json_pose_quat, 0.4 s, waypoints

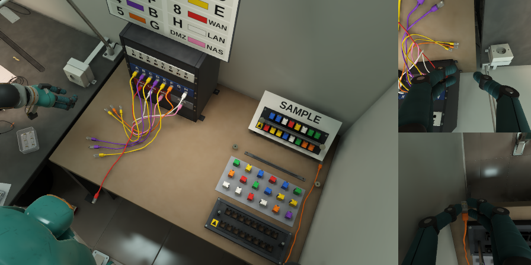R 310 -637 38, 0 -8 -100, 2 100 -8, 7, tips 0 -12 145, 12 11 146, -12 12 146. L 502 253 197, 62 -12 -78, 19 98 1, 31, tips 0 25 146, 12 -23 147, -12 -23 146. Base. Camera 161 -394 1171, 40 17 -90, 46 -89 3
{"right": {"position": [0.310, -0.637, 0.038], "rotation": [0.002, -0.010, -0.999, 0.040], "gripper": 0.007, "thumb": [0.000, -0.012, 0.145], "index": [0.012, 0.011, 0.146], "middle": [-0.012, 0.012, 0.146]}, "left": {"position": [0.502, 0.253, 0.197], "rotation": [0.333, 0.093, 0.938, -0.029], "gripper": 0.031, "thumb": [0.000, 0.025, 0.146], "index": [0.012, -0.023, 0.147], "middle": [-0.012, -0.023, 0.146]}, "base": [0.000, 0.000, 0.000]}

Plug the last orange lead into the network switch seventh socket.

{"right": {"position": [0.341, -0.605, 0.137], "rotation": [-0.001, -0.030, -0.998, 0.049], "gripper": 0.000, "thumb": [0.000, 0.001, 0.139], "index": [0.012, 0.001, 0.142], "middle": [-0.012, 0.002, 0.142]}, "left": {"position": [0.502, 0.253, 0.196], "index": [0.012, -0.024, 0.146]}}
